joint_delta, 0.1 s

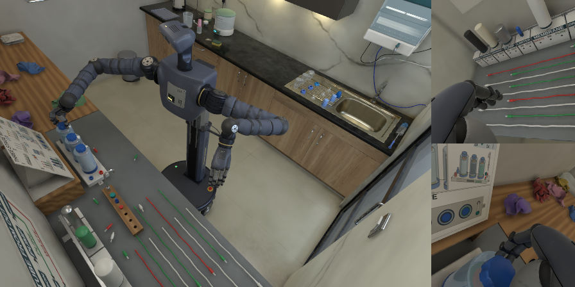R joints 68 66 -73 97 45 -96 102, 537 -475 1067, 1 0 -100, 29 -96 0, 39, tips 16 18 124, 24 73 126, 6 72 126, -10 42 56, -22 42 51. L joints 106 107 -85 137 74 -83 49, 359 429 1211, 0 0 -100, -94 -34 0, 96, tips 15 12 123, 21 -106 124, 4 -106 125, -13 -107 122, -28 -104 102. Torso joints 827. Base. Camera 915 702 2079, -60 -31 -74, -56 82 11

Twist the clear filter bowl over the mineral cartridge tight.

R502429522417514372642485t504533491i498482495m499483494r500500500l500500500 L500500500500501500499500 B500500500
